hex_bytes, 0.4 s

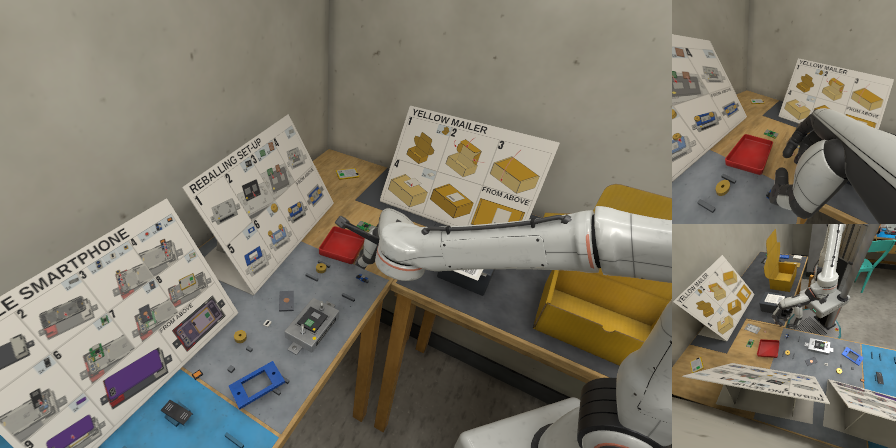R 89 660 712, -31 89 34, 46 -17 87, 9, tips 24 45 155, 25 89 157, 9 62 105, -14 57 94, -31 55 85. Camera 752, 1 63 77, 100 -2 0

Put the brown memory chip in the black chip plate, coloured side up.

6D9B9E96C781593E9BEE7800800800800800800800800800800800800800800800
